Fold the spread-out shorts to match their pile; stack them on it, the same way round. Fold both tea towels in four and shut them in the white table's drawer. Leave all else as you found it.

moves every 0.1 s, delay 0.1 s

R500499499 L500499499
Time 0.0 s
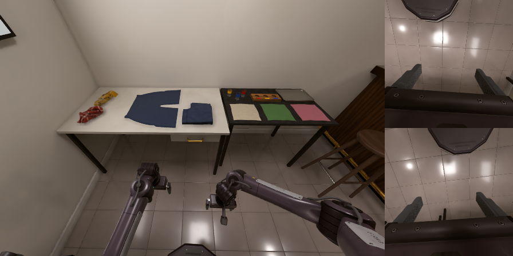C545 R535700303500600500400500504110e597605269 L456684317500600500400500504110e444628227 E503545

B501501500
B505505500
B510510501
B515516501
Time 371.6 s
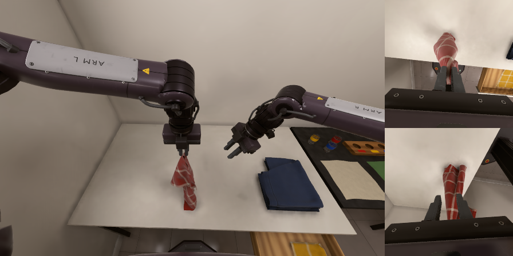C546 R536621331453588496521507402030e617544278 L492605320500600500600500501009e425513294 E500546

R496501492499514509500 L498493510
R496501493500514509500 L498493510
R496502492500514509500 L498493510
R496501492499514509500 L498493510
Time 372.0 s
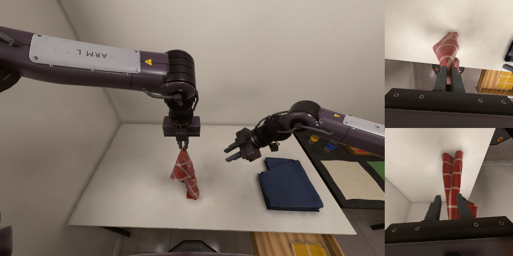C546 R535622328442581507498507400030e623549269 L492602326500600500600500501009e427512293 E500546

R495501493499513509500 L498493511
R495501494499513509500 L498494511
R496501494499514509500 L498495510
R496501494500514508500 L498495510
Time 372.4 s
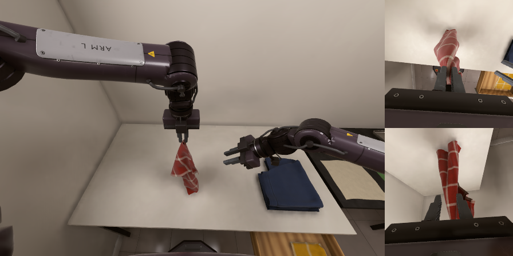C546 R533623325434573518477503403030e628553259 L492600331500600500600500501009e428511293 E500546

R496501495501514508500 L499494510
R496500496503514508500 L499495509
R495500496505513507500 L499495509
R493500497506514506500 L498495509
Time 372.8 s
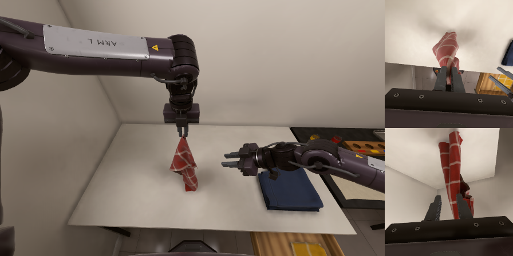C546 R532623324431564535457502410030e630555250 L492598336500600500600500501009e431511294 E500546

R492500497507514506500 L498496510
R491500497507514506500 L498496509
R490499497506514506500 L499496509
R488499497506514506500 L499496510
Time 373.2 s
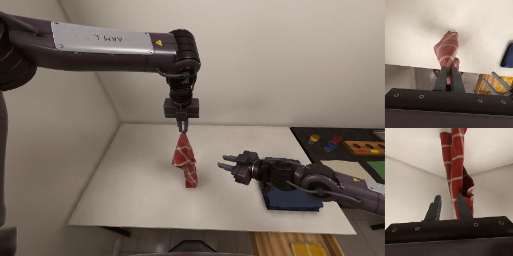C546 R529624323435553555438505422030e631557245 L491596341500600500600500501009e433511294 E500546

R488500498507514506500 L499497509
R487499498507514506500 L498497509
R486499498507514506500 L498496509
R486499497507514506500e484530535 L499496509
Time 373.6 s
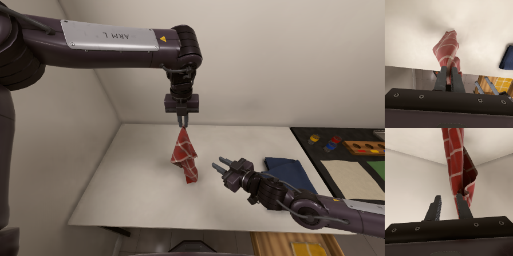C546 R524624323444542572423505437030e629562251 L491595346500600500600500501009e436511295 E500546

R486499497507515506500 L499497508
R486498498507515506500 L499498508
R486499498507514506500 L499498508
R488498498506512505500 L499497506
